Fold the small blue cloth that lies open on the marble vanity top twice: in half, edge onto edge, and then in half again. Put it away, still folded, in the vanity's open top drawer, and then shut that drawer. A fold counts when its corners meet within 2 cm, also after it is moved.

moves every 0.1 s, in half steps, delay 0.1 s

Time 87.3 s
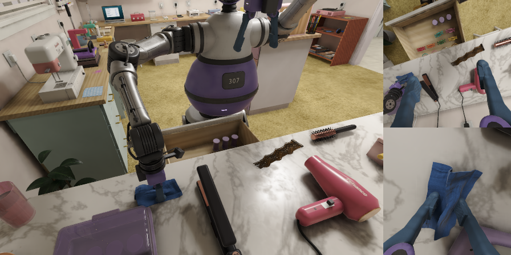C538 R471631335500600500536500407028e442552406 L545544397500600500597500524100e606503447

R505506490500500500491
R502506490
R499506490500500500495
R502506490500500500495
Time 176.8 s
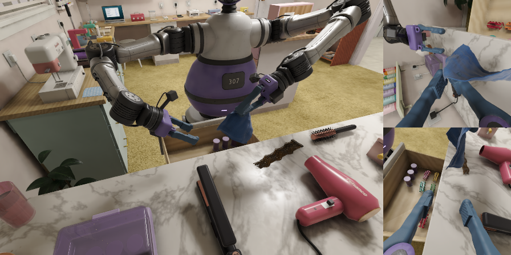C538 R498600368576561522528500404050e416556424 L533584373420550467535583543001e633527440

hold
hold
hold
hold
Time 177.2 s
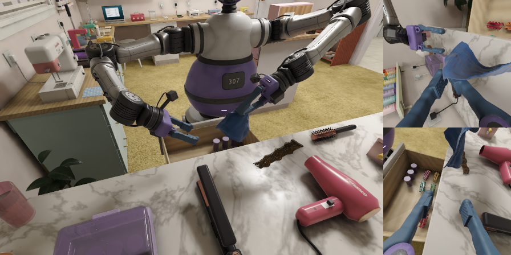C538 R498600368576561523528500404050e416556424 L533584373420550467535584543001e634527440

hold
hold
hold
hold
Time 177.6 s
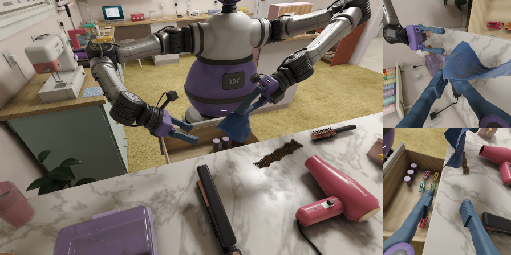C538 R498600368576561523528500404050e416556424 L533584373420550467535584543001e634527440

hold
hold
hold
hold
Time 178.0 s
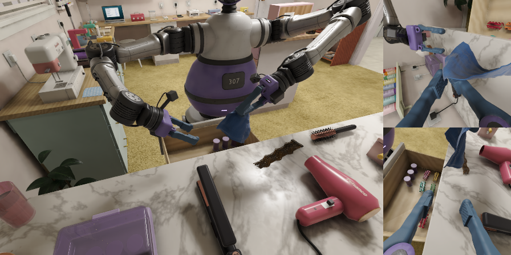C538 R498600368576561523528500404050e416556424 L533584373420550467535584543001e634527440

hold
hold
hold
hold
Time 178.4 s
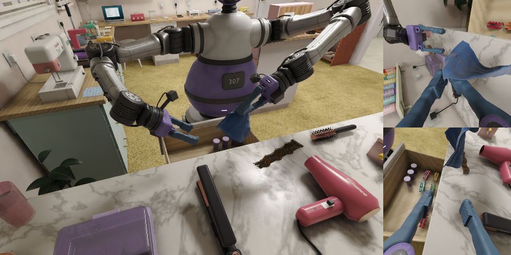C538 R498600368576561523528500404050e416556424 L533584373420550467535584543001e634527440

hold
hold
hold
hold
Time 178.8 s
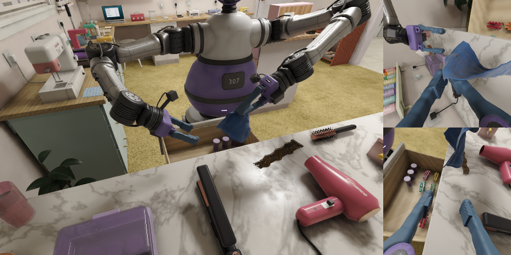C538 R498600368576561523528500404050e416556424 L533584373420550467535584543001e634527440

hold
hold
hold
hold
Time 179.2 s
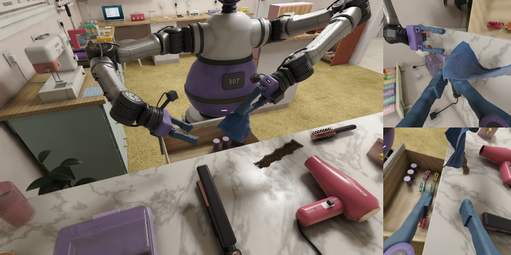C538 R498600368576561523528500404050e416556424 L533584373420550467535584543001e634527440

hold
hold
hold
hold
R503498513500510497500 L499500498500492500500
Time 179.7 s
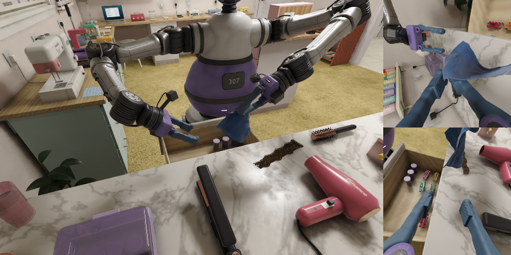C538 R498600368576561523528500404050e416556424 L533584373420550467535584543001e634527440

R506498526500520497500 L497500497499484498500
R506498535500526497500 L497498497499476498500
R508498538500530497497 L499500496500468497500
R511498541500532497500 L500502494500464497500
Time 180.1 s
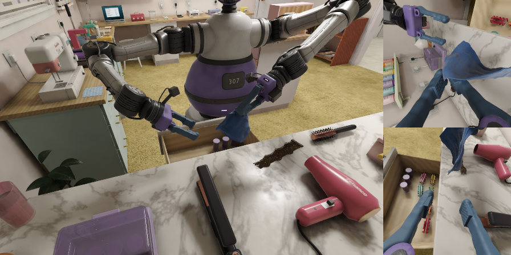C538 R499600373579560510513500401050e411556431 L533584372426550456529583547001e631522441

R509496542500530497500 L499502496500464497500
R509496539500530497500 L500502494500464497500
R510498536500530497500 L500502494500466497500e433456517
R505498525500518497500 L502500496499480498500
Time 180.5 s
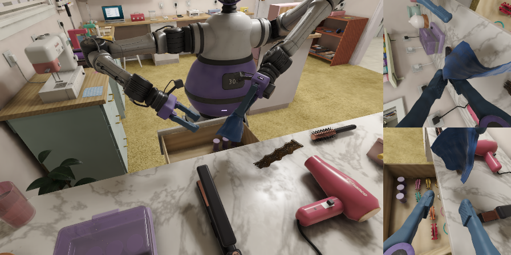C538 R501599382581558491489500401047e403556444 L532584371441552438517583553001e617509445

R502498509 Le506506498
Le525520489
L498500501500500500500e529524488
L498500501e529526488
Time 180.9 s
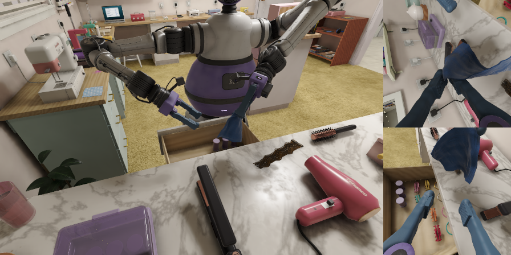C538 R502599384581558487484500401047e401556448 L533584371445552434514583554001e616508445

Le529530488
R501500507500506500500 L500500497500490500500e511518491
R503500516500514497500 L502500496502474499500e481500496
R503498516500512497500 L499500498500466497500
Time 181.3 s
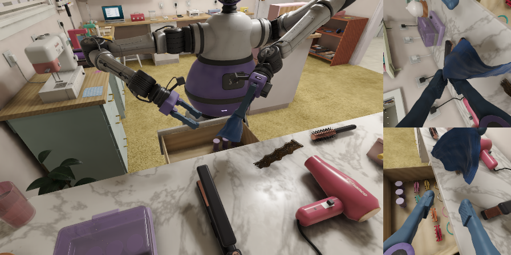C538 R502599385580558484481500402047e401556449 L533584370450552431511583555001e620513443

L499500496499464498500
L500502494499464498500
L502502496500464497500
L500500497499464496500
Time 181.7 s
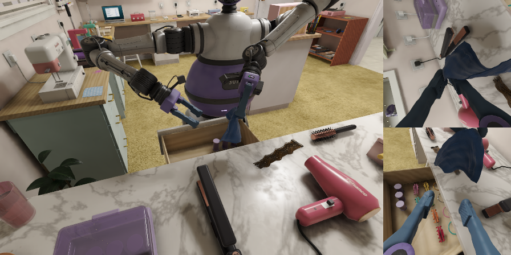C538 R502599387580557481477501403047e400556451 L533585369471553420497583556001e611511442

L500500497499464496500e448502497
L500502497500464497500
L500502497499464498500e458520491
L500500497499466498500e467530486
